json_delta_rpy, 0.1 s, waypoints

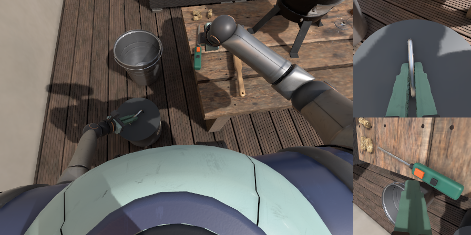R 591 -185 502, 61 -1 -79, -79 1 -61, 0. L 425 166 224, 45 -57 -68, -78 -62 0, 7. Camera 96 -8 1005, 36 -5 -93, -14 -99 0

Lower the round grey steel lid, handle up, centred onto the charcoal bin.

{"right": {"position": {"x": -0.1, "y": -0.1, "z": 0.1}, "rotation": {"roll": 0.1, "pitch": 0.1, "yaw": 0.0}, "grip": 0.01}, "left": {"position": {"x": -0.7, "y": -0.1, "z": -6.4}, "rotation": {"roll": 0.1, "pitch": 0.0, "yaw": 0.0}, "grip": 0.00}}
